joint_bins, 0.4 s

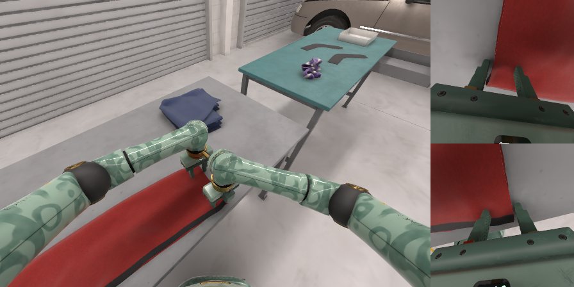R joints 51 15 -75 97 85 -112 74, 379 -15 814, -1 5 -100, 59 -81 -5, 46. L joints 60 12 -72 71 88 -108 -56, 493 67 813, -2 3 -100, -57 82 4, 46. Torso joints 353. Base. Head 0 49. Camera 137 0 1387, 66 0 -75, 0 -100 0

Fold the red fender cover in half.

128 128 128 130 128 128 132 88 128 129 128 130 129 127 129 89 128 128 128 128 128 128
